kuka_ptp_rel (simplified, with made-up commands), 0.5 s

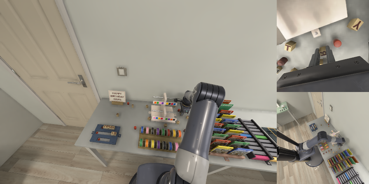R joints 19 58 67 0 55 -106, 579 -181 27, -1 0 -100, 100 -6 -1, 21. Torso joints 495. Base. Camera 26 161 730, 76 8 -65, 10 -100 0

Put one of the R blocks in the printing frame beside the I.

PTP_REL {A1 0.02, A2 -7.19, A3 -1.46, A4 0.03, A5 8.65, A6 -0.08}
GRIP(0.0)
